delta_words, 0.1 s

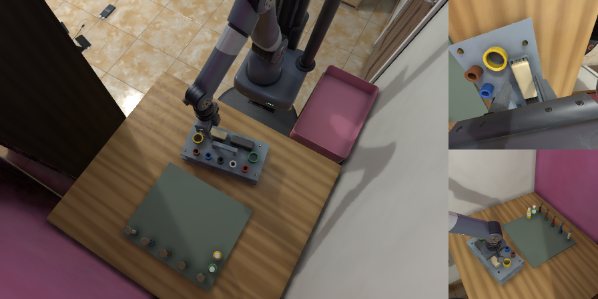R -38 1001 446, 15 99 -7, 33 2 94, 48. Base. Camera 1116, 1 94 34, 100 -1 0

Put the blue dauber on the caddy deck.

R left 11 up 34 near 22 tipaway 1 ccw 3 tipleft 3 B500500500
